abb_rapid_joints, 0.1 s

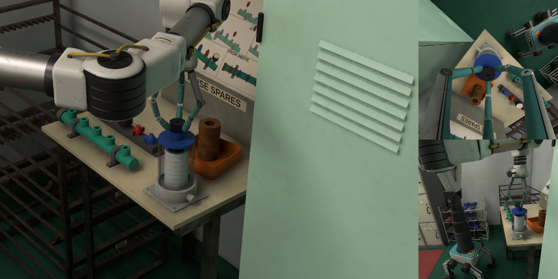R joints 89 41 -83 87 -93 95 105, 567 -158 194, 0 0 -100, -51 86 0, 30, tips 0 -21 199, 18 10 199, -19 11 199. Torso joints 362. Base. Camera 63 -1421 951, 36 78 -50, 92 -40 5
MoveAbsJ [88.7,40.9,-82.6,87.0,-92.9,95.3,105.1], vmax, fine, tool0;
g_MoveTo 29.6;
Set_thumb [0.0,-21.4,198.9];
Set_index [18.1,10.3,198.7];
Set_middle [-18.5,10.7,198.9];
Set_torso [361.8];
Set_base [0.0,0.0,0.0];

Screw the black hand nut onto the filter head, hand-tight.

MoveAbsJ [88.1,40.9,-81.7,87.0,-93.3,95.8,138.1], vmax, fine, tool0;
g_MoveTo 15.0;
Set_thumb [0.0,4.5,189.5];
Set_index [-10.2,-8.3,185.8];
Set_middle [7.2,-12.1,185.9];
Set_base [-0.1,0.1,0.0];
